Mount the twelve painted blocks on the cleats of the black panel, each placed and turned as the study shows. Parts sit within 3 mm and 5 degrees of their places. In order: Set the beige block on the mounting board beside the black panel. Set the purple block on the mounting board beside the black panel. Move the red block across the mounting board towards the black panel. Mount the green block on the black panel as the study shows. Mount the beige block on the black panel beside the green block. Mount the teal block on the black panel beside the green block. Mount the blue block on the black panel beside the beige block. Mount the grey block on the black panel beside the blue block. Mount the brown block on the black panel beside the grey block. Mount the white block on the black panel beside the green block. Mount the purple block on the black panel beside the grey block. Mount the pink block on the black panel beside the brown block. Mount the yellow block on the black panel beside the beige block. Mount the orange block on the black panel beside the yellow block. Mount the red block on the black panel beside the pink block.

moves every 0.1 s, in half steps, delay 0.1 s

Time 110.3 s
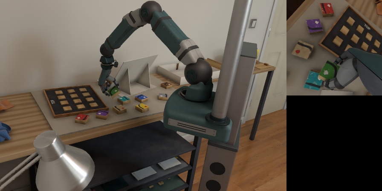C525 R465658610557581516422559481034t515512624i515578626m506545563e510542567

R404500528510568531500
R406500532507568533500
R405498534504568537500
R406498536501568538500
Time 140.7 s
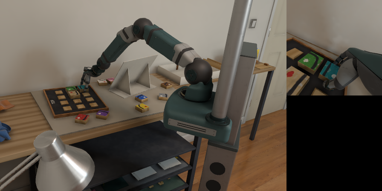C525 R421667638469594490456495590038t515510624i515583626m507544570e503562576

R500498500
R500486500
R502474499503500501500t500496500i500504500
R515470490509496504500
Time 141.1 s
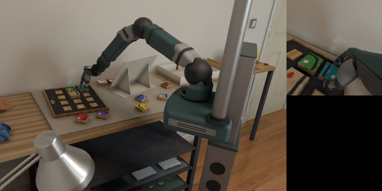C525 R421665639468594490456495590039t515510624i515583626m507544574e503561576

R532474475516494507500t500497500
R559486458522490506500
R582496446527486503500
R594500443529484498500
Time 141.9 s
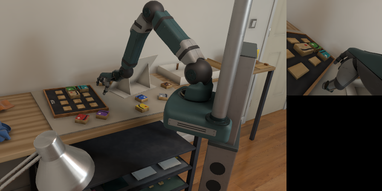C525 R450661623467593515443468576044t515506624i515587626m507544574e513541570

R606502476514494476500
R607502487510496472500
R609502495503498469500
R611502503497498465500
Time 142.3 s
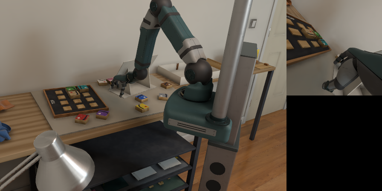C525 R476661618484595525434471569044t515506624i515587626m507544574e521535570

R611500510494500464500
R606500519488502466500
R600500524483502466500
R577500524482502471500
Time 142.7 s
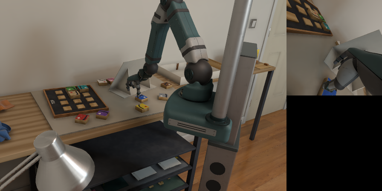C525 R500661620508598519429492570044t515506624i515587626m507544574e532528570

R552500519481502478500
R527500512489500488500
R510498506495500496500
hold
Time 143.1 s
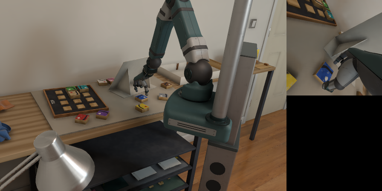C525 R509661622520597509429508570044t515506624i515587626m507544574e537525570

R501500502
hold
hold
R501516502
R501530502
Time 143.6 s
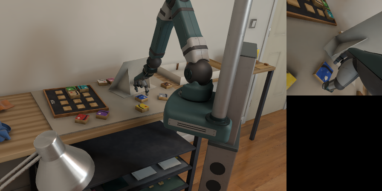C525 R509661622521597509429509570044t515506624i515587626m507544574e538525570

R500534500
R500532500t500505500i500497500
R502524499
R502516499i500496500
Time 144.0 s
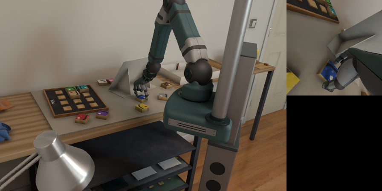C525 R510668623521597509429509570043t515507624i515586626m507544574e535530575

R500508500t500504500i500496500
Ri500496500
Rt500503500i500496500
Rt500503500i500495500
Rt500502500i500497500
Rt501506499i501494499m500500498
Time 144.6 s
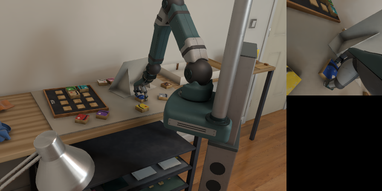C525 R510670623521597509429509570034t515513625i515580626m507544574e534532576

R500500500502498499500t501510499i501491499m500500497
R499500498504490495500i501491499m500500497
R498500496510480490500t501512499i501489499m500500497
R499502494521462484500m500500497
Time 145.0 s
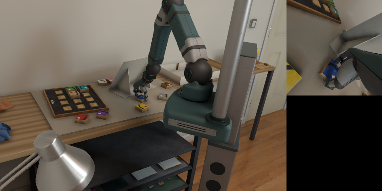C525 R510670622522597512426509567033t515514624i515579625m507544571e534532576

R500504491531450478500t500511499m500500497
R500504491539446476500m500500497
R499506489543448479500
R500506491539462483500m500500497
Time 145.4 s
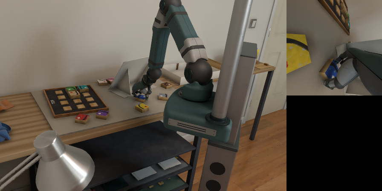C525 R510670622527585545408509538033t515514624i515579625m507544567e532533577

R502504495528476489500t500508499i500491499
R501502497513488495500t500503500i500497500m500500501
R502502499504496498500t500499500i500501500
Rt500497500i501503500
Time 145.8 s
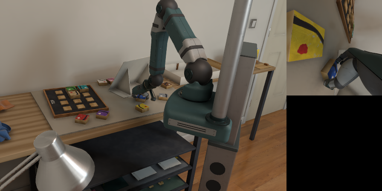C525 R509670622524575562404510525033t515513624i515579625m507544565e529538579

Rt500495500i500505500
Rt500493500i500507500m500500504
Rt500495500i500505500m500500505
Rt500498500i500502500m500500505
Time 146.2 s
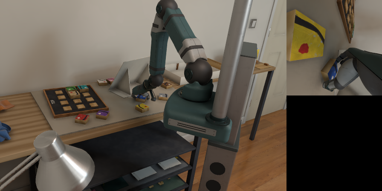C525 R510671622524575562404510525041t515508624i515585626m507544568e529538580

Rm500500504
hold
hold
R500484500
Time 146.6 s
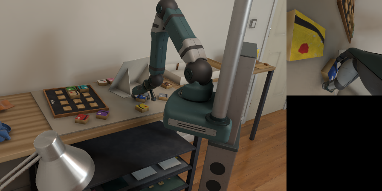C525 R510671622524575562404510525044t515506624i515587626m507544574e529538579

R500466500499502503500
R500458500496510509500
R501462502490520519500
R503474505482536533500
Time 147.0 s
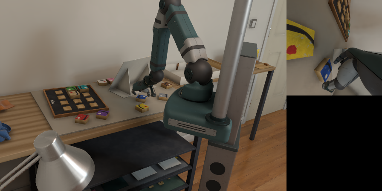C525 R510664622523577559405506530044t515506624i515587626m507544574e531533576

R504488507476548543500
R504496507473554551500
R506498506473558554500
R507498505473558554500
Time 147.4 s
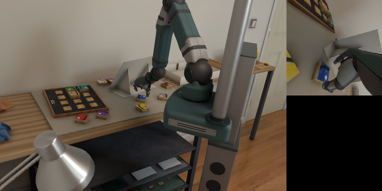C525 R510662622512592537423485562044t515506624i515587626m507544574e535529574

R507498505474556553500
R507500505475556555500
R509502504476556556500
R508502502476556556500
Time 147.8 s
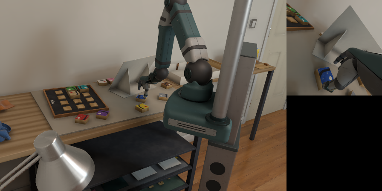C525 R510662622485597518465477591044t515506624i515587626m507544574e537530576

R508502502478554556500
R510502501479550553500
R509504500479546548500
R504506500485534536500
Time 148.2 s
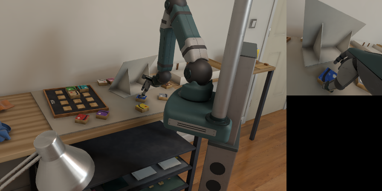C525 R511662622453587515511489599044t515506624i515587626m507544574e538533579

R504508500492520523500
R503512501497510511500
R501516502
R500512500
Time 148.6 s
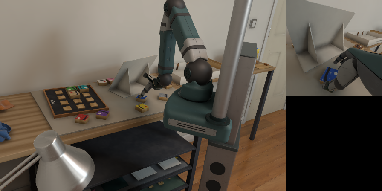C525 R511664622443580517525497597044t515506624i515587626m507544574e537536582

hold
hold
hold
R502512499
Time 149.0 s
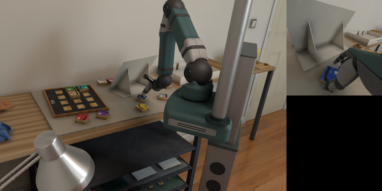C525 R511665622443580517525497597044t515506624i515587626m507544574e537538583

R502522499501502502500t500504500i500496500
R500522500
R500518500t500504500i500496500
R500510500t500504500i500495500
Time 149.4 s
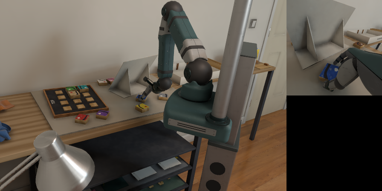C525 R511669622442580518526497597039t515509624i515584626m507544574e536541586

Rt500504500i500495500
Ri500495500
Rt500499500i500499500
Rt500503500i500496500
Rt501508499i501492499m500500497
Rt501511499i501490499
R498498501498494492500m500500497
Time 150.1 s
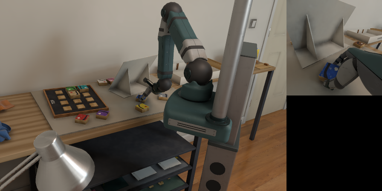C525 R511670622442580518526497597034t515512624i515579626m507544573e535543587

R496498502497486481500t501512499i501489499m500500497
R495496503496476468500m500500497
R493496504496464459500m500500497
R493496504498458455500m500500497
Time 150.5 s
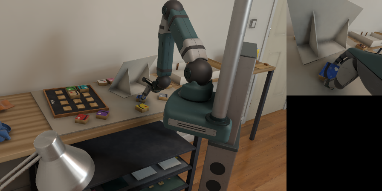C525 R511670622452587511515496599033t515513624i516578626m507544569e536539584

R494498501502456458500
R494498501503466469500t500511499m500500497
R496496500503478480500
R496484500502488492500
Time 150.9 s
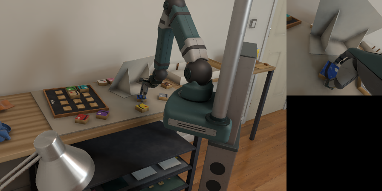C525 R510670622477597501485496599033t516513624i516578626m507544565e537534580

R488470500504496500500m500501498
R461466499506494506500
R431472499507490508500
R404482500507486512500
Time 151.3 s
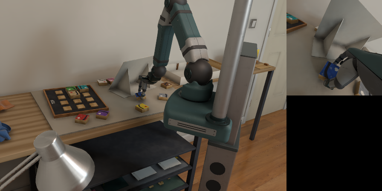C525 R507664622479598502478493597033t515513624i516578626m507545563e536530576

R384490500505486513500
R375494498502484512500
R374494499502486512500
R374492499500488512500
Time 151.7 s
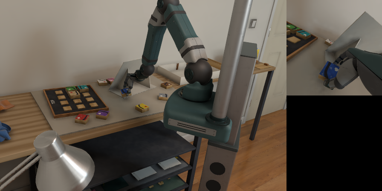C525 R483662623471596503468487594033t515513624i516578626m507545563e527532573

R372492500496488509500
R372492500495490507500
R374494499491490505500
R376494500490492503500
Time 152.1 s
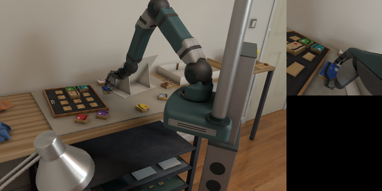C525 R456660623465594498461487591033t515513624i516578626m507545563e517537570

R386494501489494501500
R413496500490496499500
R444498499494498497500
R475498500497498499500
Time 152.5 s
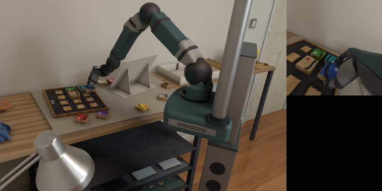C525 R433659623465593489456494590033t515513624i516578626m507545563e509544568

R491498500
hold
hold
R500516500
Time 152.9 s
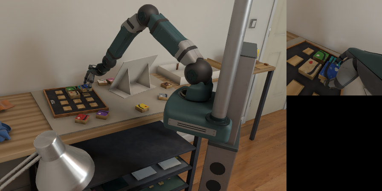C525 R429659623466593488456495589033t515513624i516578626m507545563e507546568

R501532502
R501532502
R500522500
R502514499
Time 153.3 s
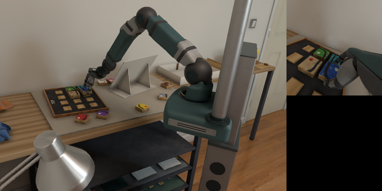C525 R429664623466593488456495589033t515513624i516578626m507545563e506549570

R500510500
R501510502
R501508502
R500506500
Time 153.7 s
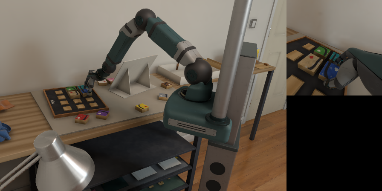C525 R429666623466593488456495589033t515513624i516578626m507545563e505551570

Rt500509499i500492499
R502502499t500503500i500497500
R504500498t500499500i500501500
Rt500497500i500503500
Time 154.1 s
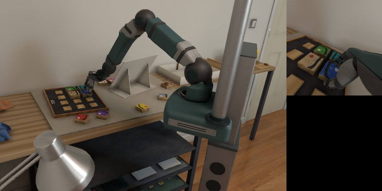C525 R429667623466593488456495589033t515513624i515578626m507545563e505551571

Rt500496500i500503500
Rt500497500
Rt500499500i500502500m500499502
R499498498m500499506
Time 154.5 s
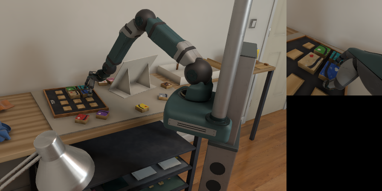C525 R430667622466593488456495589039t515509624i515582626m507545563e505551571

R499486498t500501500m500500507
R504472498t500497500i500504500m500500506
R519468494501502502500m500500505
R538470490505502504500m500500504
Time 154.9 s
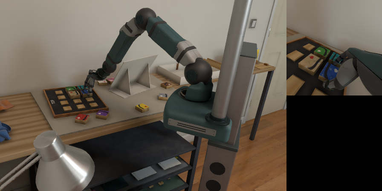C525 R430665622466593488456495589040t515509624i515584626m507544570e506549570

R566482484506502503500
R591494479508504502500
R607500479508506502500
R613500481509506500500
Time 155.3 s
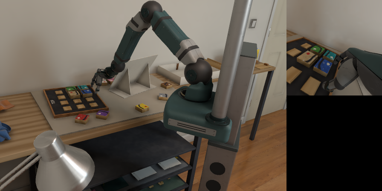C525 R443660619463593493458490590044t515507624i515587626m507544574e512540568

R613502485508508498500
R612502491506510499500
R613502497505514497500
R613500502504514495500
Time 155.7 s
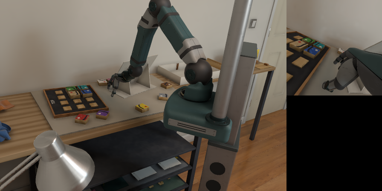C525 R468661616463593501464484592044t515507624i515587626m507544574e520534569

R613502506503516494500
R611500512502518495500
R612500516501520493500
R610500521498520492500
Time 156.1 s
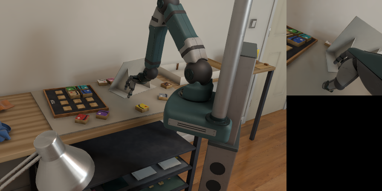C525 R492661617466594508474483595044t515507624i515587626m507544574e530531572

R611502528495522491500
R611502532494524489500
R612500537492524490500
R612500541491524489500
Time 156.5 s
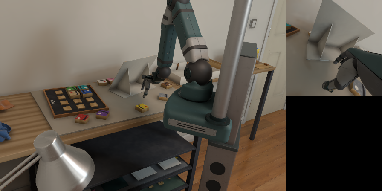C525 R515661622473596510489486598044t515507624i515587626m507544574e541528575

R608500546490524490500
R598500544491522491500
R575498536492516493500
R550498525491510496500
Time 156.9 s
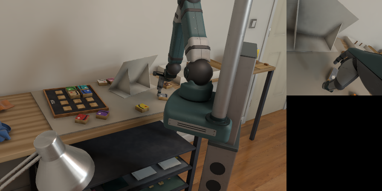C525 R537661631481598508505493600044t515507624i515587626m507544574e553526577

R527500512
hold
hold
hold
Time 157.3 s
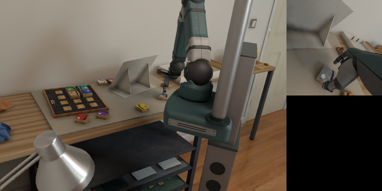C525 R543661634483598504510497599044t515507624i515587626m507544574e556526577

hold
R500500500500500500500
R501508502
R501522502
R501532502
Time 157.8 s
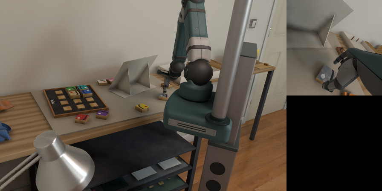C525 R544661634483598505510497599044t515507624i515587626m507544574e556527577

R501532502
R500526500t500505500i500497500
R500520500
R500512500i500496500
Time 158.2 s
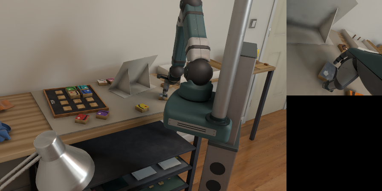C525 R544668634483598505510497599041t515509624i515585626m507544574e556532583

Rt500504500i500496500
Ri500496500
Rt500503500i500496500
Rt500503500i500499500
Rt500502500i500497500
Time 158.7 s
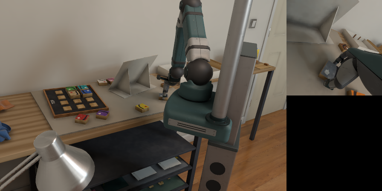C525 R544669634483598505510497599034t515513624i515581626m507544574e555533584

Rt500506499i500493499m500500498
R502500499499504503500t501510499i501489499m500500497
R502500499502510508500m500500497
R504502498504520516500t501512499i501489499m500500497
R505502497508532527500m500500497
